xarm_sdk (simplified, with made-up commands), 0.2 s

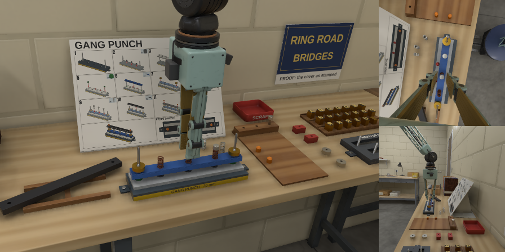R 795 373 100, 0 0 -100, -100 0 0, 32. Camera 142 645 533, 81 -33 -48, -35 -94 6
arm.set_servo_cartesian([794.8, 373.4, 100.1, -179.9, -0.1, -89.8])
arm.set_gripper_position(156)

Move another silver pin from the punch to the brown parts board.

arm.set_servo_cartesian([794.8, 373.4, 99.8, -179.9, 0.0, -89.8])
arm.set_gripper_position(2)
